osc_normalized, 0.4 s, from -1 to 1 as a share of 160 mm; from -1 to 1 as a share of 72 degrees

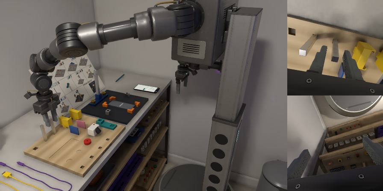R 226 -221 26, 0 0 -100, 0 100 0, 110. L 577 507 90, 0 0 -100, 12 -99 0, 34. Base. Camera -258 1043 703, 46 -75 -48, -86 -51 -2

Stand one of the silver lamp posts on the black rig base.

[0.000, 0.000, 0.000, 0.000, 0.000, 0.000, -1.00, 0.001, -0.004, -0.007, 0.006, -0.001, 0.000, 1.00, 0.000, 0.000, 0.000]
